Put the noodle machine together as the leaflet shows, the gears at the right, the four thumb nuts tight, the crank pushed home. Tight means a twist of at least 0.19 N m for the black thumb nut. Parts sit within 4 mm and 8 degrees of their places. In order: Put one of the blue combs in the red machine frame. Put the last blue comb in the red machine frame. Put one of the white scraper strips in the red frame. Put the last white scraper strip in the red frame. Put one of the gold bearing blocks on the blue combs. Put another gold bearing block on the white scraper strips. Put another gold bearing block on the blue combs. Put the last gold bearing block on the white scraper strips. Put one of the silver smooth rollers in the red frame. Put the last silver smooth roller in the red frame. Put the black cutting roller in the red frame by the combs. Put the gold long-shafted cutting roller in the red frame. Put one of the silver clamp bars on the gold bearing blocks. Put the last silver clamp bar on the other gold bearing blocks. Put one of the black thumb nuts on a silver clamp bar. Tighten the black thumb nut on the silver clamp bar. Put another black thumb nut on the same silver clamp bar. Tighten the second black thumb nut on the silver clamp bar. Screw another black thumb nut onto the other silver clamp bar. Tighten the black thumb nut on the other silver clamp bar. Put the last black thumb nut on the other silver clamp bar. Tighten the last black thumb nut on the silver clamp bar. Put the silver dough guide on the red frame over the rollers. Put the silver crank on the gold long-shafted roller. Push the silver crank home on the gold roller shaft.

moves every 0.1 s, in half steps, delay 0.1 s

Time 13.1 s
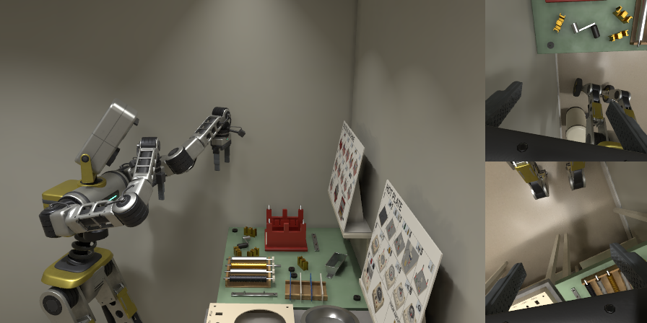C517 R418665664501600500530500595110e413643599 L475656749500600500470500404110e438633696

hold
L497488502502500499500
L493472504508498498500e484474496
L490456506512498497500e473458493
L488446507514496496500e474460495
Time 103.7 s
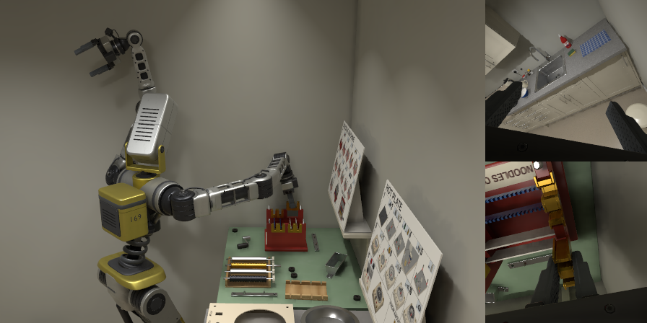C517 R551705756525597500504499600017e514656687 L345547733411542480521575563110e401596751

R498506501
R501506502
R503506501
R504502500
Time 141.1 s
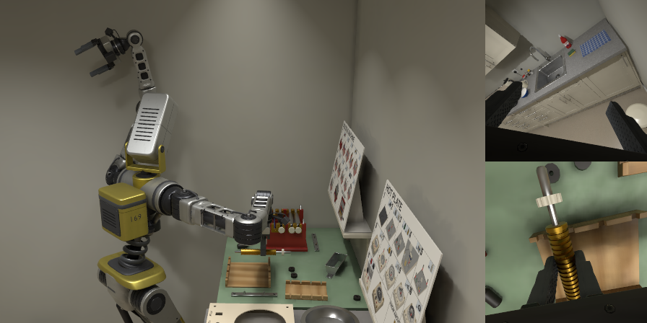C517 R517719676500600500496500400023e502662605 L345547733411542480521575563110e401596751

hold
hold
hold
B500500505
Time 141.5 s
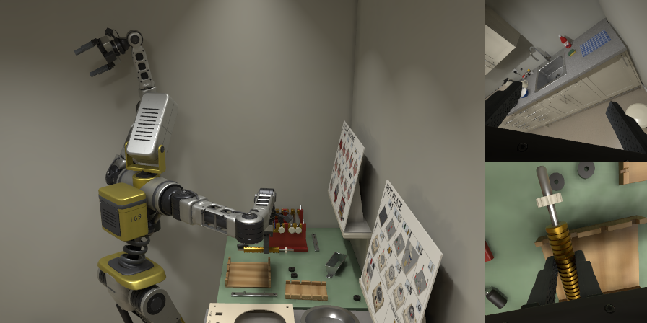C517 R518718677500600500496500400023e503662606 L345547733411542480521575563110e401596751

B500500519
B500500537
R499498503 B500500550
B500500554
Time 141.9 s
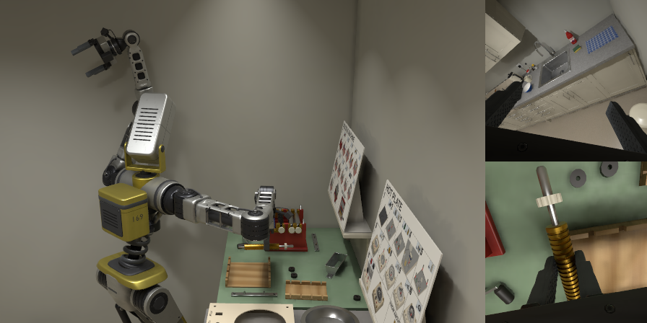C517 R519718686500600500504500400023e507662612 L342547729413542473516575564110e398596751

L499500498 B500500547
B500500533
B500500514
R501498497 L500500500
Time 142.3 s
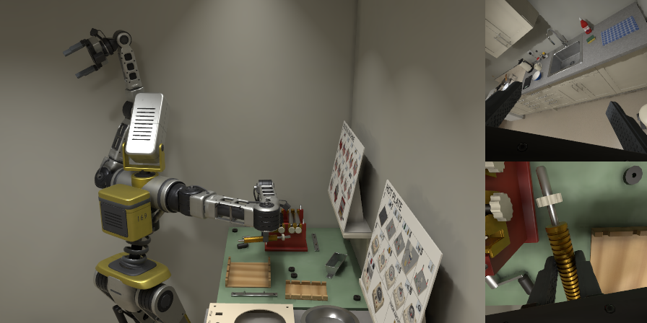C517 R518718701500600500517500401023e517662628 L337547721417542462508575566110e389596750

hold
hold
hold
R501492497503492501500
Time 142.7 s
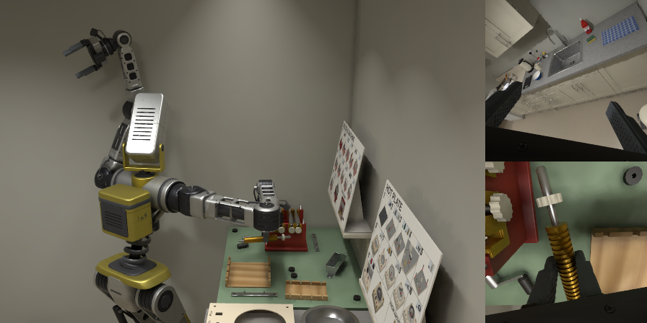C517 R518718701500600500516500401023e517662628 L337547721417542463508575566110e388596750

R500486493503482501500
R501474486505468501500
R499464479509452504500
R500456472510440505500
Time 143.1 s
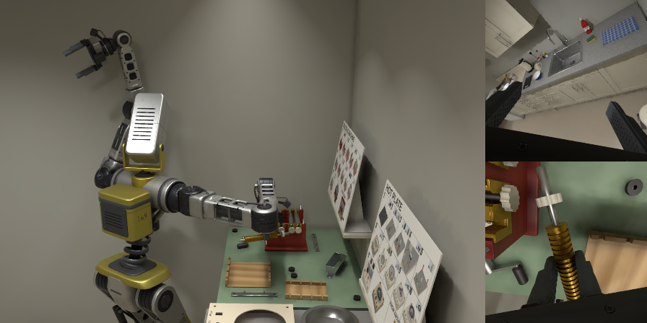C517 R518714698499600503535504406023e515662625 L337547721417542463508575566110e388596750

R500452472511434507500
R499452475510430508500
R499454482510428508500
R499458498509430511500
